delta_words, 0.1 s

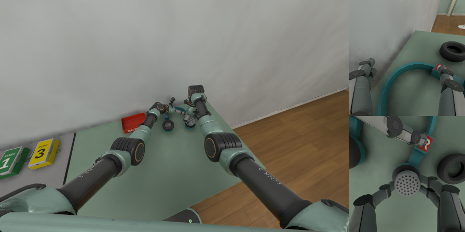R 113 604 509, 0 100 0, 79 0 61, 45, tips 0 -31 145, 12 31 146, -12 30 146. L 32 609 646, 59 51 63, 68 12 -73, 126, tips 0 76 145, 12 -74 147, -12 -74 147. Base. Camera 1462, 0 74 67, 100 0 0

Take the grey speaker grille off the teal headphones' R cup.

R right 7 up 14 near 3 tipaway 0 close 15t500535486i500472491m500474492 L left 1 down 23 near 4 tipaway 2 tipleft 4 close 9t500495502 B500500500
